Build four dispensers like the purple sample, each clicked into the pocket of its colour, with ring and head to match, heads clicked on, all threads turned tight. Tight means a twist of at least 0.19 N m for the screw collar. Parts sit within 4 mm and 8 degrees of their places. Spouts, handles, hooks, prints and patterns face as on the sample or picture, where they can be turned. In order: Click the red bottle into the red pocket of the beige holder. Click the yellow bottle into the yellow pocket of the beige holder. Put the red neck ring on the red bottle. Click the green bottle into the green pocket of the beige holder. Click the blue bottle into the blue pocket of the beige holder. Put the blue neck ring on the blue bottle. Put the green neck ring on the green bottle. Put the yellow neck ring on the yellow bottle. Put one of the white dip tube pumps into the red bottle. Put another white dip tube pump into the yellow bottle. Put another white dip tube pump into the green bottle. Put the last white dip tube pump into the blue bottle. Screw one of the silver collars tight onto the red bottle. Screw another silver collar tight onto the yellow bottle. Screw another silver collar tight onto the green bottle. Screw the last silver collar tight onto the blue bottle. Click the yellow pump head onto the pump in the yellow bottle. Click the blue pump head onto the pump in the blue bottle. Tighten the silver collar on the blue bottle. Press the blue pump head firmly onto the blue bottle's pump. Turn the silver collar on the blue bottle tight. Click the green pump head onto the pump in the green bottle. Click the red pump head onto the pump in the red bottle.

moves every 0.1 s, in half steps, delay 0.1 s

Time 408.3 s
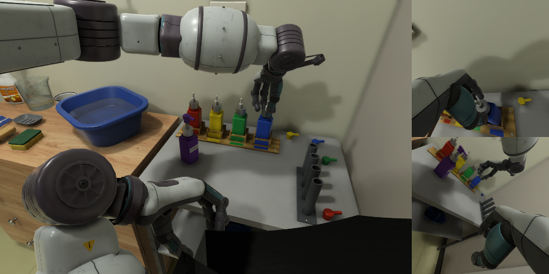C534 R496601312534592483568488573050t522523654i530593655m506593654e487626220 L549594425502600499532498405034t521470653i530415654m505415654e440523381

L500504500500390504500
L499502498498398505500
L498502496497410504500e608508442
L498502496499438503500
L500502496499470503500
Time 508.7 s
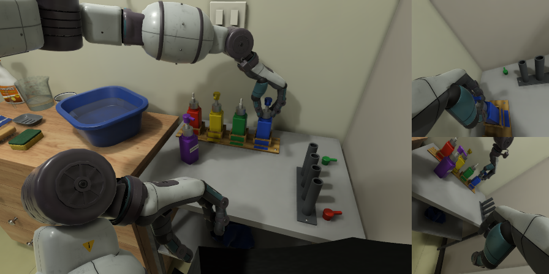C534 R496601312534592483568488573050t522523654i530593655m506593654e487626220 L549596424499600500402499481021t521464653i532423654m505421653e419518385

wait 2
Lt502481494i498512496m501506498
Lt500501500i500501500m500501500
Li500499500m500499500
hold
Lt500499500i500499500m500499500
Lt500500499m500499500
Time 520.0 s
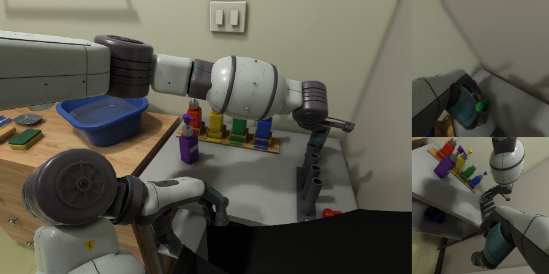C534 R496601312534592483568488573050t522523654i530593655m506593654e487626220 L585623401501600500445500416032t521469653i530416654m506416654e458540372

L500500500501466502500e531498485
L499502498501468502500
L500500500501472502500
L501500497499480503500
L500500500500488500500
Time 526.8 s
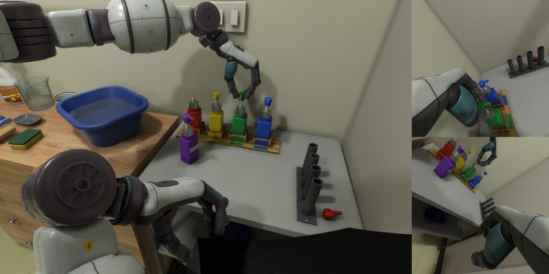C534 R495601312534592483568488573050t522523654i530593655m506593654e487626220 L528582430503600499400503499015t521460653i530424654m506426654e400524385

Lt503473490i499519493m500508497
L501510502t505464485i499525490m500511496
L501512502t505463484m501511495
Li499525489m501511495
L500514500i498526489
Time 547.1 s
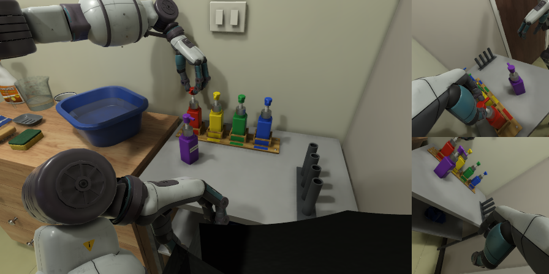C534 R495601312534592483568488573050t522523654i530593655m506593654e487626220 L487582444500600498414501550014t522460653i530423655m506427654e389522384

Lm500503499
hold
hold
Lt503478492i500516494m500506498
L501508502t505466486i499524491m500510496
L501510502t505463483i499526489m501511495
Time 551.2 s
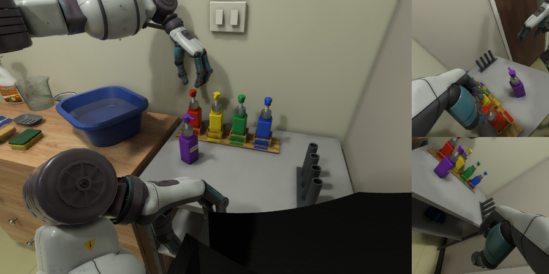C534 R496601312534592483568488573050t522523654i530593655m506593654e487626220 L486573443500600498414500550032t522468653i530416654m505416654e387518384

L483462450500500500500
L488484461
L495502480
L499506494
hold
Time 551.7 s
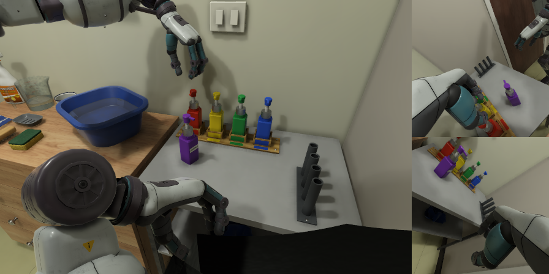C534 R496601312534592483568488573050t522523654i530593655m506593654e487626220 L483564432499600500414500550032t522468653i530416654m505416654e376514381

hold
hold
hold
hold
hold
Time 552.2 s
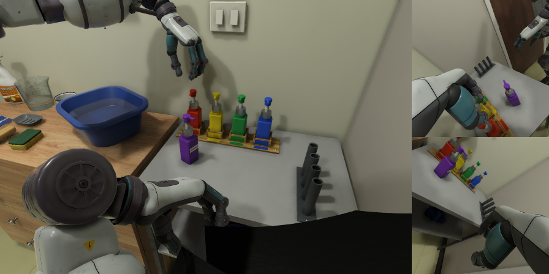C534 R496601312534592483568488573050t522523654i530593655m506593654e487626220 L483564432499600499414500550032t522468653i530416654m505416654e376514381

hold
hold
hold
hold
hold
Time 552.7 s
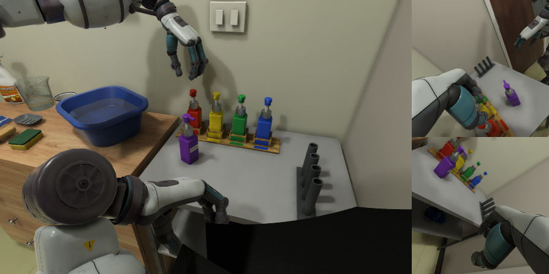C534 R496601312534592483568488573050t522523654i530593655m506593654e487626220 L483564432499600499414500550032t522468653i530416654m505416654e376514381

done
